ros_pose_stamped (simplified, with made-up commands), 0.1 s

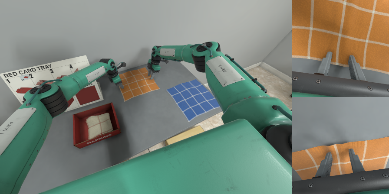R 770 -284 883, -3 26 -97, -100 -9 1, 39. L 749 -45 882, 2 -26 -97, -100 -10 0, 39. Base. Head -19 53. Camera 128 -26 1518, 57 -20 -80, -32 -95 0
right_pose: {position: {x: 0.7696, y: -0.2840, z: 0.8833}, orientation: {x: -0.733, y: 0.668, z: 0.099, w: 0.086}}
right_gripper: {position: 0.0387}
left_pose: {position: {x: 0.7492, y: -0.0450, z: 0.8824}, orientation: {x: 0.734, y: -0.666, z: 0.095, w: 0.089}}
left_gripper: {position: 0.0388}
base: {forward: 0.0000, left: 0.0000, turn_left: 0.000}
head: {pan: -0.330, tilt: 0.918}

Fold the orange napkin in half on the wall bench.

right_pose: {position: {x: 0.7695, y: -0.2844, z: 0.8816}, orientation: {x: -0.733, y: 0.668, z: 0.099, w: 0.086}}
right_gripper: {position: 0.0390}
left_pose: {position: {x: 0.7492, y: -0.0456, z: 0.8810}, orientation: {x: 0.734, y: -0.666, z: 0.095, w: 0.090}}
left_gripper: {position: 0.0391}
base: {forward: -0.0001, left: -0.0001, turn_left: 0.000}
head: {pan: -0.333, tilt: 0.919}
